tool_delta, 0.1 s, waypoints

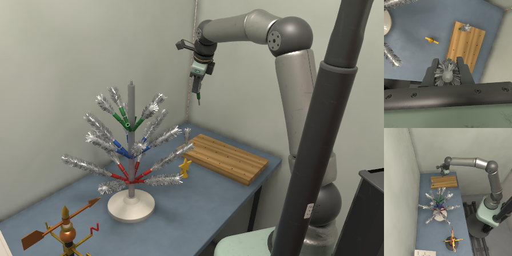R 49 407 1155, -9 94 32, 26 -29 92, 30. Base. Camera 787, 4 45 89, 100 -8 0

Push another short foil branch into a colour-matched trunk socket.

R505486475497500497498 B500500500
